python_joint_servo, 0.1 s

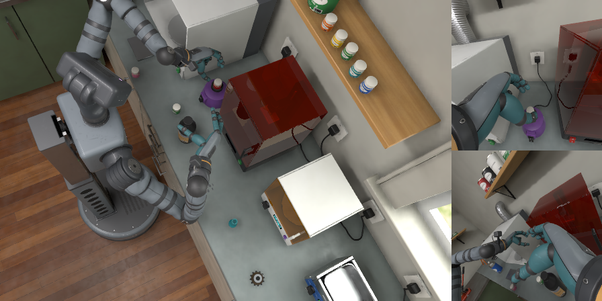R joints 39 38 28 131 -79 90 -98, 329 -143 1238, -4 98 -21, 100 5 6, 96, tips 15 -12 123, 21 106 124, 4 106 125, -13 107 122, -28 104 102. L joints -44 145 62 120 63 -63 127, 497 53 1117, 37 -38 -85, -89 -42 -20, 55, tips 15 -12 124, 24 -82 125, 7 -82 125, -10 -40 66, -21 -39 60. Torso joints 713. Camera 51 -564 2347, 26 25 -93, 88 -45 13
right.servo_j([0.689, 0.667, 0.496, 2.294, -1.386, 1.572, -1.706])
right.gripper.move(0.096)
right.move_thumb(0.015, -0.012, 0.123)
right.move_index(0.021, 0.106, 0.124)
right.move_middle(0.004, 0.106, 0.125)
right.move_ring(-0.013, 0.107, 0.122)
right.move_little(-0.028, 0.104, 0.102)
left.servo_j([-0.772, 2.528, 1.080, 2.095, 1.107, -1.101, 2.213])
left.gripper.move(0.055)
left.move_thumb(0.015, -0.012, 0.124)
left.move_index(0.024, -0.082, 0.125)
left.move_middle(0.007, -0.082, 0.125)
left.move_ring(-0.010, -0.040, 0.066)
left.move_little(-0.021, -0.039, 0.060)
torso.move(0.713)

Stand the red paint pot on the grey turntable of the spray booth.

right.servo_j([0.690, 0.667, 0.495, 2.294, -1.385, 1.572, -1.706])
left.servo_j([-0.863, 2.542, 1.000, 2.059, 1.006, -1.018, 2.158])
left.gripper.move(0.056)
left.move_thumb(0.015, -0.011, 0.124)
left.move_ring(-0.010, -0.041, 0.066)
